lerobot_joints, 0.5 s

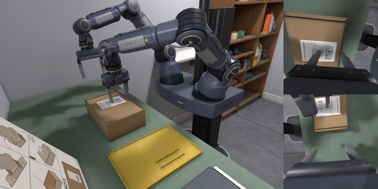R joints -2 32 4 73 -11 76 -83, 542 -191 952, 0 20 -98, 100 1 0, 94. L joints -5 55 42 76 -48 80 -34, 499 -12 873, -5 -1 -100, -100 -1 5, 69. Torso joints 417. Base. Camera 768 624 1205, -47 -77 -43, -83 55 -6
{"right_j1.pos": -2.1, "right_j2.pos": 32.3, "right_j3.pos": 3.8, "right_j4.pos": 73.0, "right_j5.pos": -10.6, "right_j6.pos": 75.9, "right_j7.pos": -82.6, "right_grip.pos": 86, "left_j1.pos": -5.2, "left_j2.pos": 55.3, "left_j3.pos": 41.6, "left_j4.pos": 76.0, "left_j5.pos": -47.6, "left_j6.pos": 80.2, "left_j7.pos": -34.1, "left_grip.pos": 62, "t1.pos": 416.6, "forward.pos": 0.0, "left.pos": 0.0, "turn_left.pos": 0.0}

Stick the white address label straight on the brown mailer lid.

{"right_j1.pos": -2.1, "right_j2.pos": 32.3, "right_j3.pos": 3.8, "right_j4.pos": 73.0, "right_j5.pos": -10.6, "right_j6.pos": 75.9, "right_j7.pos": -82.6, "right_grip.pos": 86, "left_j1.pos": -6.3, "left_j2.pos": 56.6, "left_j3.pos": 40.7, "left_j4.pos": 70.6, "left_j5.pos": -48.2, "left_j6.pos": 82.0, "left_j7.pos": -37.2, "left_grip.pos": 62, "t1.pos": 416.4, "forward.pos": -0.2, "left.pos": 0.0, "turn_left.pos": 0.0}
